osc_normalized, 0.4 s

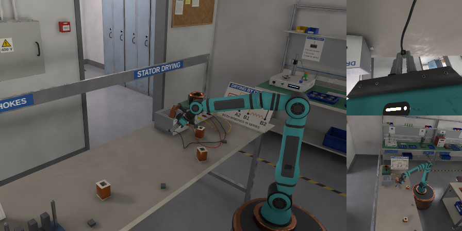R 640 405 129, 48 42 -77, -66 75 0, 12. Base. Camera -643 1427 949, 72 -57 -40, -60 -80 6

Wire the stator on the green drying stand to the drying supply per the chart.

[0.118, -0.554, -0.105, 0.012, -0.019, -0.435, 1.00, 0.000, 0.000, 0.000]
